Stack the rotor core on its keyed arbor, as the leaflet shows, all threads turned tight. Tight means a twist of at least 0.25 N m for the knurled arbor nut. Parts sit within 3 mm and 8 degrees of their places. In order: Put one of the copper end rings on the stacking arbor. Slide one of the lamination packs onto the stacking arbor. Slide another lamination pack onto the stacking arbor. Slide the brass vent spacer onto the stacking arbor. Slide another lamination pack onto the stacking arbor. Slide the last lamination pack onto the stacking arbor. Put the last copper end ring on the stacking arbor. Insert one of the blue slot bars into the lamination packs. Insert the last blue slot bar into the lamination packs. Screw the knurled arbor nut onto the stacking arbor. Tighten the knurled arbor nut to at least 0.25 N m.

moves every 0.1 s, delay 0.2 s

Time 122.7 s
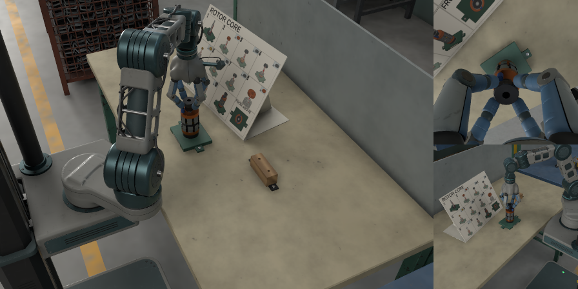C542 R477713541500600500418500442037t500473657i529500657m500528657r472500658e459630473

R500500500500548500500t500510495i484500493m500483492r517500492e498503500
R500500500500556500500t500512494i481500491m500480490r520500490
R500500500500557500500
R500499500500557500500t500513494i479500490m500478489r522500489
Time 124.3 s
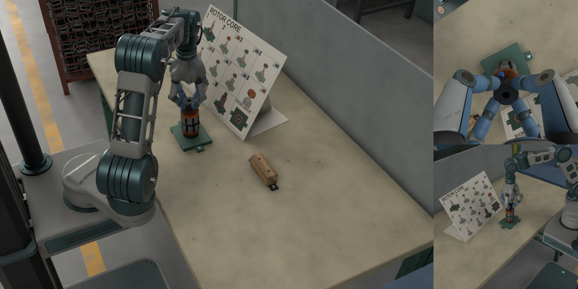C542 R477714541500600500580500560032t500475656i526500656m500526656r475500657e457633473

R501499501501557500500
R501499501501557500500i475500486m500473486r527500485
R501499501500557500500
R501499501500558500500
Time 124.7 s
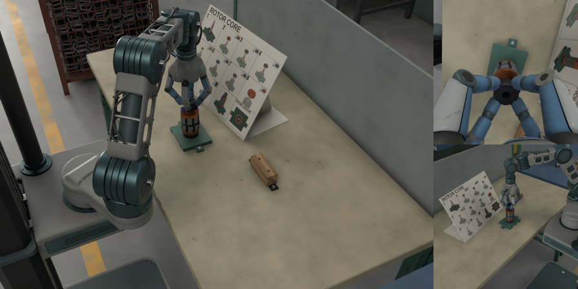C542 R476714541500600500598500480032t500475656i526500656m500526656r475500657e456635473

R501499501501558500500e497504498
R501499500501557500500
R501499500501556500500
R501499500500550500500
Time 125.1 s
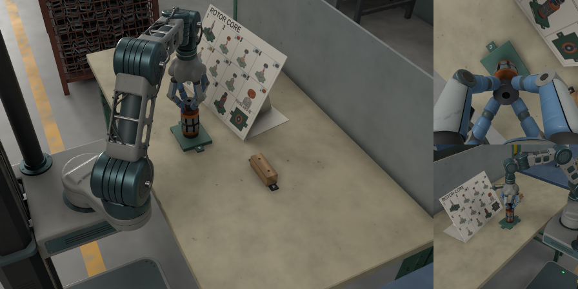C542 R476714541500600500549500413032t500475656i526500656m500526656r475500657e456636473

R501499500500541500500e496508500
R501499500500525500500
hold
Rt500515493i476500487m500474486r526500486
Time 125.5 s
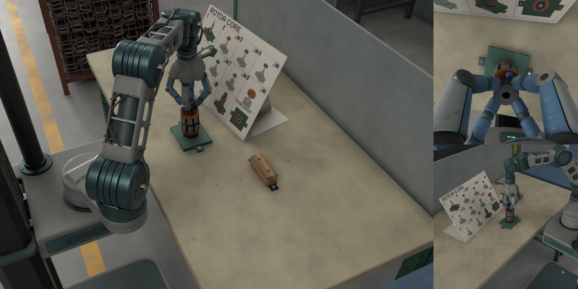C542 R477714541500600500484500401032t500475656i526500656m500526656r475500657e455637473

hold
Rt500514494i478500489m500476488r524500488
R501499500500499499500t500506498i490500496m500490496r510500496
R501499500500497499500t500499500i501500500m500501500r499500500
R501499500500486500500t500497500i503500500m500503500r497500500
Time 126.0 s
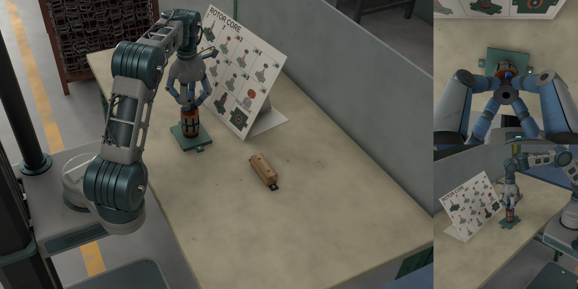C542 R477714541500600500481500402032t500475656i526500656m500526656r475500657e455638473

R501499500500472500500t500496500i504500500m500504500r496500500e499501499
R500500500500458500500t500492501i507500501m500507500r492500500
R499500500500449500500r492500500
R500500500500445500500i505500501r495500500
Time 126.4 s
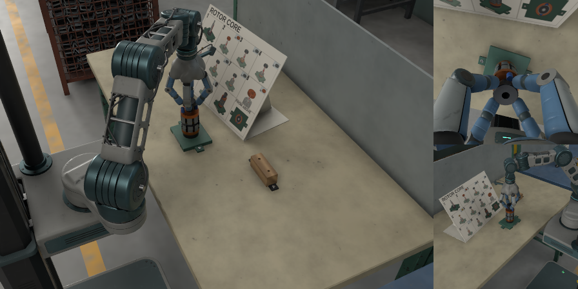C542 R477713541500600500502500400038t500472656i528500656m500529657r471500657e455638473

R500500500500444500500
R500500499500443500500t500499500
R500500500500443500500
R500500500500444500500
